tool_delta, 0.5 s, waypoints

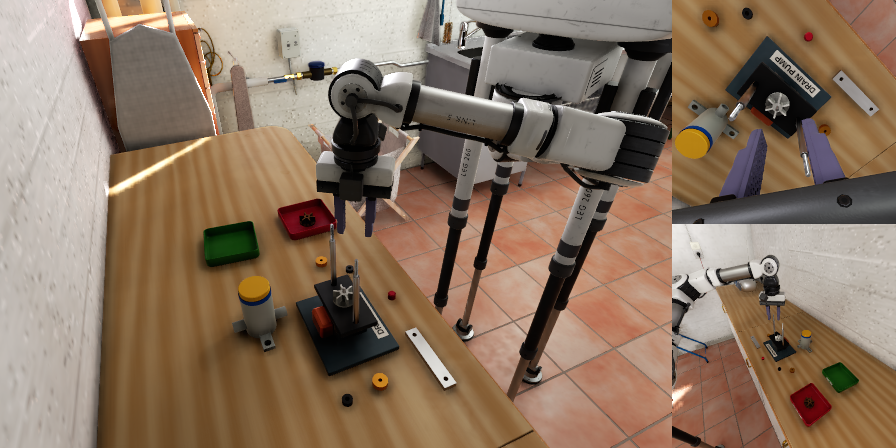R 22 404 537, 0 100 0, 98 0 -21, 35. Base. Camera 1561, -1 60 80, 100 2 0

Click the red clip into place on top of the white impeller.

R564558560500500500496 B500500500
